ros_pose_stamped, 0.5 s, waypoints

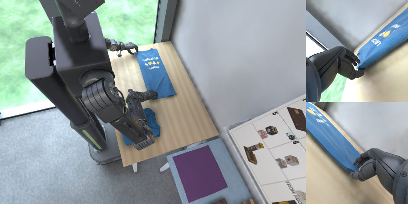R 363 0 827, 37 9 -93, 91 19 38, 21, tips 12 23 105, 18 56 105, 3 56 105, -11 57 102, -23 58 92. L 361 429 826, 46 3 -89, -88 -5 -47, 22, tips 12 -22 105, 17 -57 105, 3 -57 105, -10 -57 102, -23 -59 92. Base. Camera 110 -511 1803, 22 42 -88, 94 -32 9
right_pose: {position: {x: 0.3635, y: 0.0000, z: 0.8266}, orientation: {x: 0.617, y: 0.764, z: 0.151, w: 0.117}}
right_gripper: {position: 0.0210}
right_thumb: {thumb_x: 0.0124, thumb_y: 0.0226, thumb_z: 0.1047}
right_index: {index_x: 0.0180, index_y: 0.0562, index_z: 0.1054}
right_middle: {middle_x: 0.0031, middle_y: 0.0561, middle_z: 0.1053}
right_ring: {ring_x: -0.0107, ring_y: 0.0565, ring_z: 0.1021}
right_little: {little_x: -0.0228, little_y: 0.0583, little_z: 0.0919}
left_pose: {position: {x: 0.3615, y: 0.4291, z: 0.8259}, orientation: {x: -0.706, y: 0.666, z: -0.164, w: 0.174}}
left_gripper: {position: 0.0220}
left_thumb: {thumb_x: 0.0122, thumb_y: -0.0220, thumb_z: 0.1045}
left_index: {index_x: 0.0175, index_y: -0.0565, index_z: 0.1051}
left_middle: {middle_x: 0.0033, middle_y: -0.0567, middle_z: 0.1054}
left_ring: {ring_x: -0.0103, ring_y: -0.0570, ring_z: 0.1021}
left_little: {little_x: -0.0232, little_y: -0.0589, little_z: 0.0919}
base: {forward: 0.0000, left: 0.0000, turn_left: 0.000}

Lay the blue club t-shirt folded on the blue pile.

right_pose: {position: {x: 0.3488, y: 0.0002, z: 0.8473}, orientation: {x: 0.600, y: 0.782, z: 0.136, w: 0.101}}
right_gripper: {position: 0.0339}
right_thumb: {thumb_x: 0.0123, thumb_y: 0.0161, thumb_z: 0.1046}
right_index: {index_x: 0.0181, index_y: 0.0630, index_z: 0.1054}
right_middle: {middle_x: 0.0031, middle_y: 0.0632, middle_z: 0.1053}
right_ring: {ring_x: -0.0107, ring_y: 0.0628, ring_z: 0.1021}
right_little: {little_x: -0.0231, little_y: 0.0645, little_z: 0.0920}
left_pose: {position: {x: 0.3473, y: 0.4284, z: 0.8466}, orientation: {x: -0.722, y: 0.663, z: -0.132, w: 0.146}}
left_gripper: {position: 0.0337}
left_thumb: {thumb_x: 0.0126, thumb_y: -0.0150, thumb_z: 0.1045}
left_index: {index_x: 0.0175, index_y: -0.0634, index_z: 0.1052}
left_middle: {middle_x: 0.0033, middle_y: -0.0636, middle_z: 0.1055}
left_ring: {ring_x: -0.0103, ring_y: -0.0638, ring_z: 0.1022}
left_little: {little_x: -0.0233, little_y: -0.0655, little_z: 0.0919}
base: {forward: -0.0002, left: 0.0002, turn_left: 0.001}
